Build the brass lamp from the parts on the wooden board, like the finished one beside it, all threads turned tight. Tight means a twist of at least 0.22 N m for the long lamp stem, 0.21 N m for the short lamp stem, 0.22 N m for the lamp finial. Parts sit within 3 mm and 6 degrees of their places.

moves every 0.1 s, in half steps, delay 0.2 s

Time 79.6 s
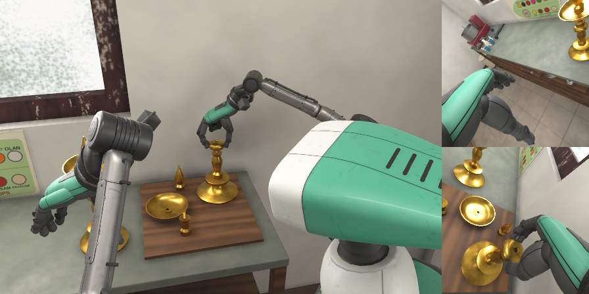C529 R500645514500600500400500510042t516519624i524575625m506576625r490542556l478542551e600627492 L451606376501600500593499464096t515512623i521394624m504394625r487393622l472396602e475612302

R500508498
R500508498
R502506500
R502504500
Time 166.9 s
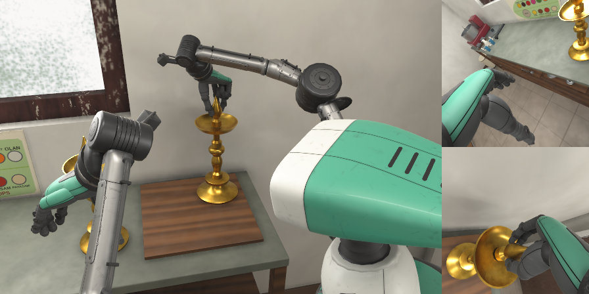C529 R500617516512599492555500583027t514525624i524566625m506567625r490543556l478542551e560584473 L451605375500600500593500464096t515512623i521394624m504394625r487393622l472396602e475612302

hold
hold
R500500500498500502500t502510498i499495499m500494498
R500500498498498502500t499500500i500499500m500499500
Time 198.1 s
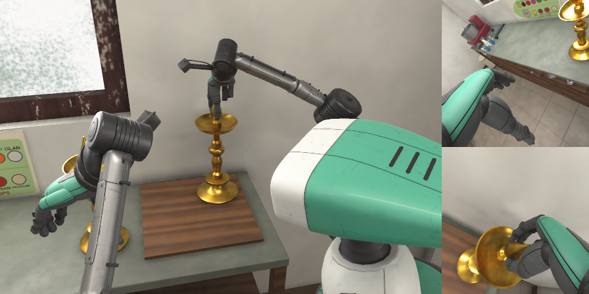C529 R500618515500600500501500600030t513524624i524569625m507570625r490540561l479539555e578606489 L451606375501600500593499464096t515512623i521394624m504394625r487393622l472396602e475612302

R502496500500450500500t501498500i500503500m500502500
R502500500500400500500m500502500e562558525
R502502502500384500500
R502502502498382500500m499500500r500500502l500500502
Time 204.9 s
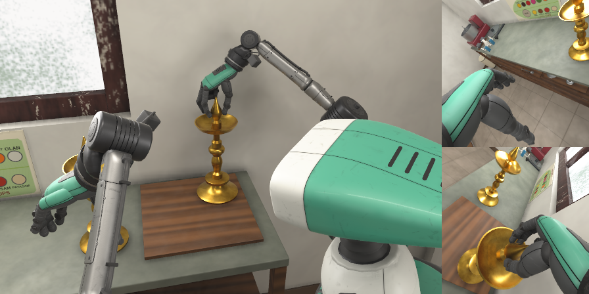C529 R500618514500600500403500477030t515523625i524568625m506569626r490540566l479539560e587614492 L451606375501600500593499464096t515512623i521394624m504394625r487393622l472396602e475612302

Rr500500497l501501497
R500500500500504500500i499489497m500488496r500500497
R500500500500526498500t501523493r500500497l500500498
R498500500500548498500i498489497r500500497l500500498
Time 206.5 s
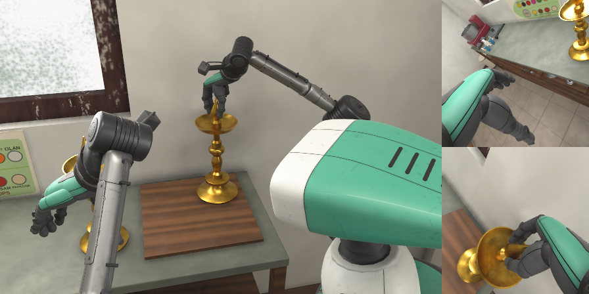C529 R500618515500600500453500588027t515526624i524566625m506568626r490543556l478542551e587611491 L451606375501600500593499464096t515512623i521394624m504394625r487393622l472396602e475612302

R500500502500564498500
R502500502500564498500t502518495i499492498m500491497
R502500500500564498500t501506499i500498499m500497499e458462484
R502500500500558500500t501499500i500501500m499500500e470448477
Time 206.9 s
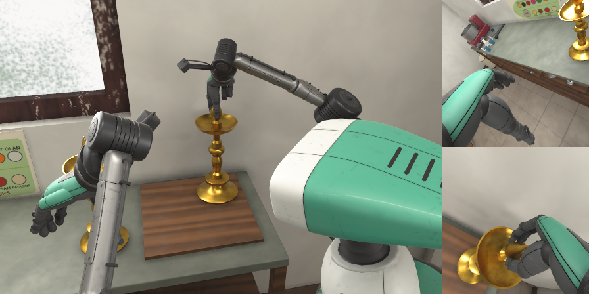C529 R500618515500600500491500600027t513526624i524566625m506569626r490543556l478542551e581607490 L451606375501600500593499464096t515512623i521394624m504394625r487393622l472396602e475612302

R502498500500498500500t502499500i499502500m499500500e502500500
Rt503498500i499502500m500501500e511526511
Rt501498500i500502500m500501499
Rt500496500i500504500m500503500
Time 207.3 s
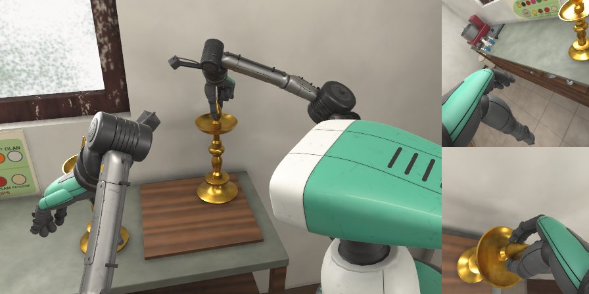C529 R500618515500600500509500600031t514524624i524568625m506571626r490543556l478542551e576602488 L451606375501600500593499464096t515512623i521394624m504394625r487393622l472396602e475612302

hold
R500500498500498500500t500498500r500499502l500499501
R502500500500476500500i500501500r500498504l500499503
R502500500500442502500t500501500m500500499r500497505l500499504
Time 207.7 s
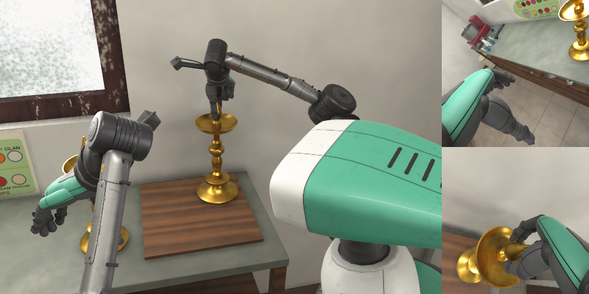C529 R500618515500600500507500600038t514520624i524572625m506573626r490543556l478542551e577604489 L451606375501600500593499464096t515512623i521394624m504394625r487393622l472396602e475612302

R504500500500422502500r500499506l501498506
R504498500500416502500
R502498500500414500500r500501503l500500502
R500500500500414500500r500500502l500500502
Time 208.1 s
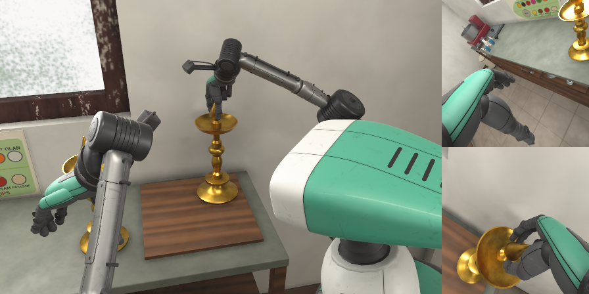C529 R500618515500600500467500594037t515520624i524573625m506573625r490540562l478540557e583609490 L451606375501600500593499464096t515512623i521394624m504394625r487393622l472396602e475612302

R500500500500438502500r500500502
R500500500498472502500
Rr500499501
R500498498500500500500
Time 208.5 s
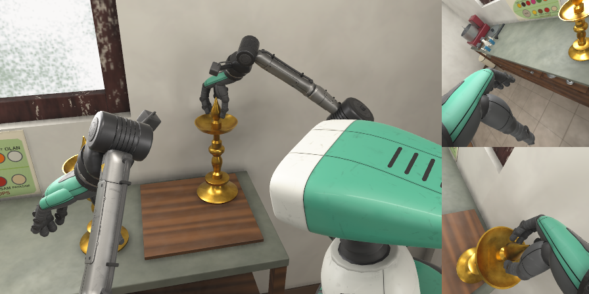C529 R500618515500600500426499567037t515521624i524573625m506573625r490541565l478540559e591615492 L451606375501600500593499464096t515512623i521394624m504394625r487393622l472396602e475613302

Rt500501500i500499500
R500498500500504500500t500505500i500495500m500496500
R502500500500508500500
R502500500500508500500t500505500i500495500m500496500
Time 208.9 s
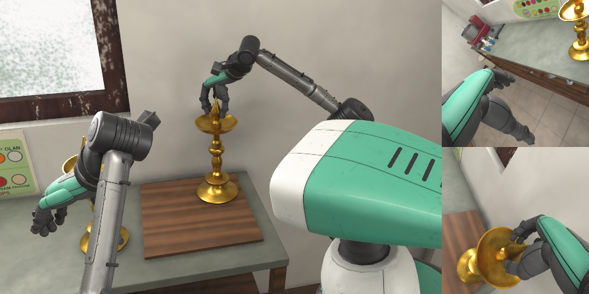C529 R500618515500600500426500567034t515522624i524571625m506572625r490540566l478540559e591615492 L451606375501600500593499464096t515512623i521394624m504394625r487393622l472396602e475612302

Rt500499500i500495500m500496500
R500498500500508498500t501502500i500499500m500499500e498490498
R498500498500518498500t502515496i499494498m500495498r500501498l501500499e496484496
R500498498500526500500t503528491i498489496m500490496r500500497l501500497
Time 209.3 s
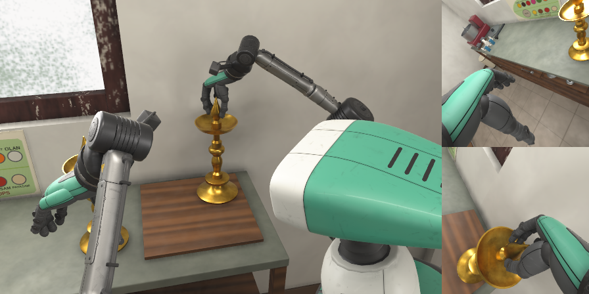C529 R500618515500600500429500571030t514523625i524567626m506569625r490540566l478540559e590614491 L451606375501600500593499464096t515512623i521394624m504394625r487393622l472396602e475612302

R500500498500528500500t504534487i498485495m499486494r500500497
R498498500500528500500t505531488r500500497l501500498
R498498500502528500500t505528490m500486495r500500497l501501498
R498498500502530500500t506531489i497485496m500485495r500500497l500501498
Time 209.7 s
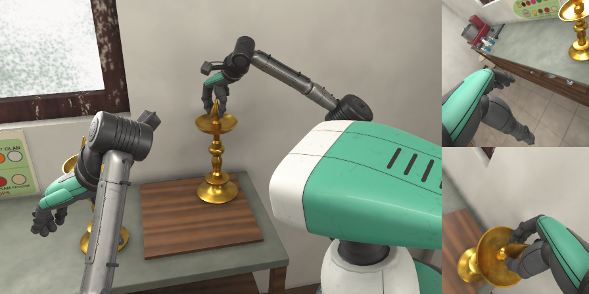C529 R500618514500600500442500581026t513526624i525566625m506568625r490540563l479540557e589612491 L451606375501600500593499464096t515512623i521394624m504394625r487393622l472396602e475613302

R498498500500530500500i497485495r500500497l500500498
R498498500500528500500m499485494r500501497l500500498
R500498500500528500500t507532488l500501498
R500498500500528500500
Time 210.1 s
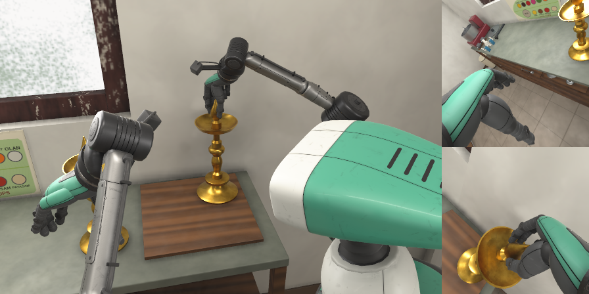C529 R500618514500600500460500591026t513526624i524566625m506568625r490540559l479540554e586610491 L451606375500600500593500464096t515512623i521394624m504394625r487393622l472396602e475613302

R500498500500528500500t508532488r500501498l500501498
R500498500500520500500
hold
R500498500i497485495r499502499
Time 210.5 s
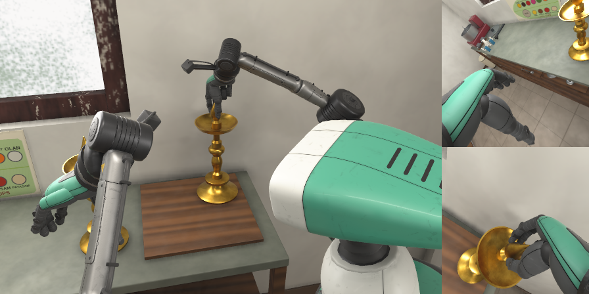C529 R500618515500600500479500598026t512526624i524566625m506568625r490541556l478542551e582608490 L451606375501600500593500464096t515512623i521394624m504394625r487393622l472396602e475613302

hold
Rt508529490i498486496m500486495r500501500
Rt504514497i499494499m500494498
R502498500t500499500i500501500m499500500r500499500
R502500500500476500500m500501500r500499500
R502500500500442500500t500499500i500501500m500502500
R504500500500418500500t500499500i500502500m500502500
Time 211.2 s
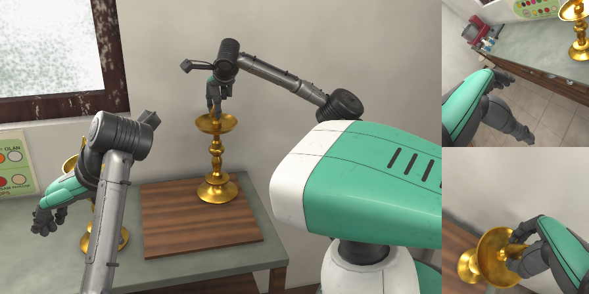C529 R500618515500600500478500598029t512524624i524567625m505569625r490542556l478542551e583609490 L451606375501600500593499464096t515512623i521394624m504394625r487393622l472396602e475613302

R502500500498412500500t500497500i500504500m500504500
R500500500500436500500t501495500i500504500r500500503l500498504
R500500500500470502500t502497500m501501500r500499504l500499503
Rt502499500i499501500r500498507l501498506
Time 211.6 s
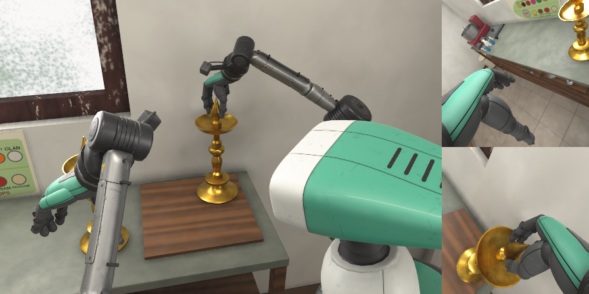C529 R500618514501600500435500576033t512523624i524570625m505572625r490542556l478542551e589614491 L451605375501600500593500464096t515512623i521394624m504394625r487393622l472396602e475613302

Rt501501500r500499505l501499504
Rt501502500i500498500m500499500r500500505l501499505
R500498500500504500500t501505500i500495500m500495500r500500503
R500498500498508498500t501505500i500495500m500495500e500490498
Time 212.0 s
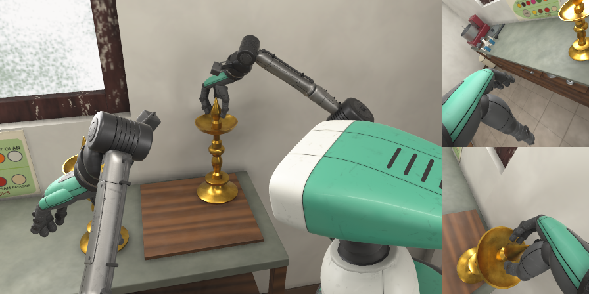C529 R500618514500600500425500567038t514520624i524572625m506573625r490540563l479539557e591615492 L451606375501600500593499464096t515512623i521394624m504394625r487393622l472396602e475613302

R502498500498508498500t500504500i500495500m500495500
R502498500500504500500t500499500i500499500m500498500
R502500500500510500500t501509498i499495499m500495498r500500499l500500499
R500500500500520500500t502521494i498489497m499490496r500500497l500500498
